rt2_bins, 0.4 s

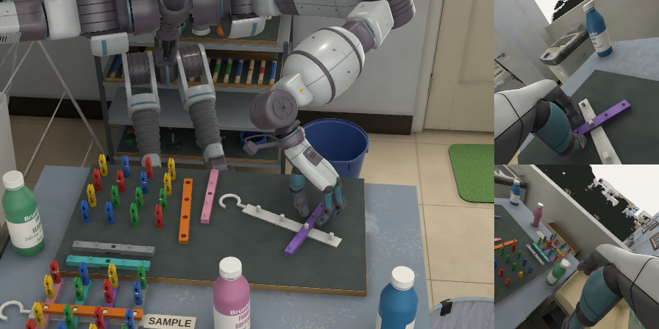R 550 -479 363, 0 0 -100, 100 0 0, 119, tips 21 -14 152, 30 130 154, 6 130 155. L 848 170 48, 3 0 -100, -71 -71 -2, 21, tips 21 -36 153, 29 -77 155, 6 -77 154. Camera 2087 -288 1240, -76 19 -63, 25 97 -1

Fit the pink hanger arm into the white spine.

0 128 128 128 128 128 128 0 128 128 128 128 128 128 128 128 128 93 88 144 127 130 151 168 128 131 128 128 123 128 128 122 128
